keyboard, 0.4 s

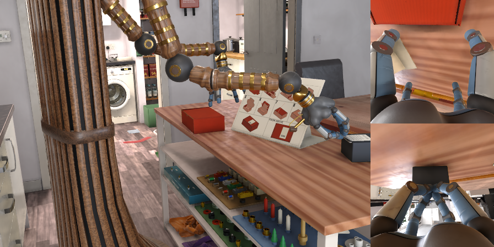R 558 422 1419, 69 72 4, 51 -53 68, 1, tips 0 -8 175, 9 2 176, -4 13 176, -14 3 174. L 211 400 2084, 12 96 -27, -85 24 48, 195, tips 0 110 179, 110 0 179, 0 -110 179, -110 0 179. Base. Camera 512, -1 24 97, 100 5 0

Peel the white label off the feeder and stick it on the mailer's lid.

R> s1 x1 thumb 0 -1 1 index 1 0 0 middle 0 0 1 ring -1 0 1
